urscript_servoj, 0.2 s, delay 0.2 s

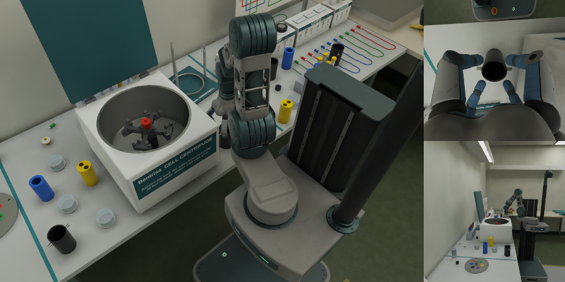R joints 110 5 4 147 0 29 -65, -92 -361 106, 0 0 -100, 65 -76 0, 66, tips 0 -43 157, 43 0 157, 0 42 157, -42 0 157. Torso joints 591. Base. Camera 494 269 1053, -40 -50 -77, -77 64 -1
servoj([1.9204, 0.0836, 0.0762, 2.5627, -0.0005, 0.4999, -1.1367])
rq_move(150)
set_thumb([0.000, -0.043, 0.157])
set_index([0.043, 0.000, 0.157])
set_middle([0.000, 0.042, 0.157])
set_ring([-0.042, 0.000, 0.157])
set_torso([0.591])
set_base([0.000, 0.000, 0.0000])

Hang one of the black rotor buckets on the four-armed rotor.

servoj([1.8714, 0.1682, 0.1154, 2.5620, -0.0012, 0.4615, -1.1719])
rq_move(148)
set_thumb([0.000, -0.043, 0.158])
set_index([0.043, 0.000, 0.158])
set_middle([0.000, 0.043, 0.158])
set_ring([-0.043, 0.000, 0.158])
set_base([0.000, 0.000, 0.0004])
